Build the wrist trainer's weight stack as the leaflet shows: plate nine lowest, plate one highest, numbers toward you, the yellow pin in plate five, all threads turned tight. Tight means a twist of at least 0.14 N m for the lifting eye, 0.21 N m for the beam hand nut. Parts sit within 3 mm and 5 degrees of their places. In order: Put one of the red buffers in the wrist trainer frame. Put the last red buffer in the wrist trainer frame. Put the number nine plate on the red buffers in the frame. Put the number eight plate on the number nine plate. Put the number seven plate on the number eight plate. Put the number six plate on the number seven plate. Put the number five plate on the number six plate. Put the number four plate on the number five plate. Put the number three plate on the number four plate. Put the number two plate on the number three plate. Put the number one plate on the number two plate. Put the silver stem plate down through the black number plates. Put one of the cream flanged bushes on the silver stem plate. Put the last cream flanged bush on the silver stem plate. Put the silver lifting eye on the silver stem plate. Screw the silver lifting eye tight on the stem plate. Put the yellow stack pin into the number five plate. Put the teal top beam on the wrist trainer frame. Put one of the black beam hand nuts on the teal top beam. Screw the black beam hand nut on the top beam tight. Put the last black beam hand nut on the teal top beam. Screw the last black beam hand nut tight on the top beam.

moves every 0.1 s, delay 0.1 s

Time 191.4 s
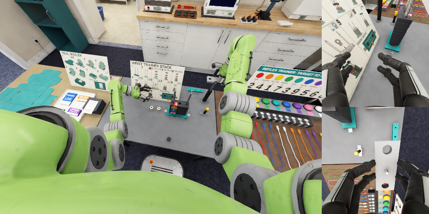C559 R596630375499600501521499598043t518496645i518555647m482555646r482496646e572585303 L479668375581558510512500401063t518513646i518434647m482435647r482513647e445629293

R496459499e499468505 Le500501502
R488473499e495481505
R479484500e490492504
R466496502e483501503
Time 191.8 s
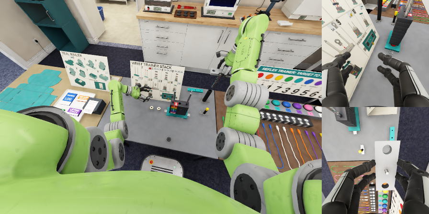C559 R594614376499600500521500598043t518495645i518555647m482555646r482496646e571573304 L479668375581558510512500401063t518513646i518434647m482435647r482513647e444629293

R456503503e478507503
R451506504e476509503
R453506504e477509502
R463504502 Le500497503
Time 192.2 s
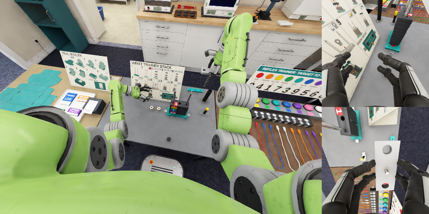C559 R578616378500600500521501598043t518495645i518555647m482555647r482496646e563575305 L479668375581558510512500401063t518513646i518434647m482435647r482513647e445629293

R474503500
R488500499
hold
R501496498t500523486r500536473
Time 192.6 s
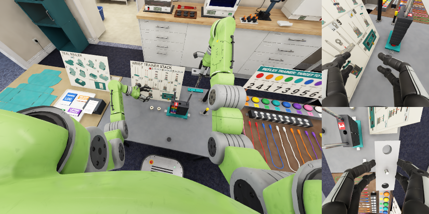C559 R567619379500600500521501598043t518495645i518555647m482555647r482496646e558578305 L479668375581557510512500401063t518513646i518434647m482435647r482513647e445629293

hold
B499500500
B492496500
B478489500
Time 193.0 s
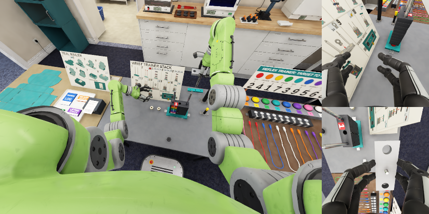C559 R566619379499600500521501598043t518495645i518554647m482555647r482495646e558578305 L479668375581558510512500401063t518513646i518434647m482435647r482513647e445629293

B463482499
R503493490502500500500 B454478499
B453478499
B460481499
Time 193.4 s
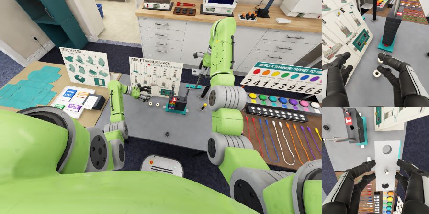C560 R567619377500600499521501598043t518495645i518554647m482555647r482495646e559578301 L479668373581557509512499401063t518513646i518434647m482435647r482513647e446629289

B472487499
R497501509 B489493500
B503489500
B512478500
